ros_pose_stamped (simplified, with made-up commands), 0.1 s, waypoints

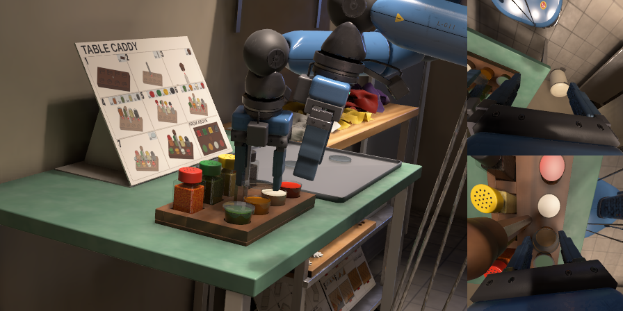R 394 39 83, 2 -17 -99, -100 -10 0, 53. L 267 238 174, 17 3 -98, -12 99 0, 94. Base. Camera 46 1284 422, 30 -93 -23, -94 -32 8
right_pose: {position: {x: 0.3939, y: 0.0386, z: 0.0825}, orientation: {x: 0.738, y: -0.669, z: 0.063, w: 0.058}}
right_gripper: {position: 0.0532}
left_pose: {position: {x: 0.2672, y: 0.2379, z: 0.1744}, orientation: {x: -0.061, y: 0.994, z: 0.007, w: 0.087}}
left_gripper: {position: 0.0940}
base: {forward: 0.0000, left: 0.0000, turn_left: 0.000}

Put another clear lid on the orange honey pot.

right_pose: {position: {x: 0.3938, y: 0.0403, z: 0.0673}, orientation: {x: 0.738, y: -0.669, z: 0.063, w: 0.058}}
right_gripper: {position: 0.0510}
left_pose: {position: {x: 0.2677, y: 0.2384, z: 0.1748}, orientation: {x: -0.056, y: 0.994, z: 0.006, w: 0.089}}
base: {forward: 0.0002, left: 0.0000, turn_left: 0.000}
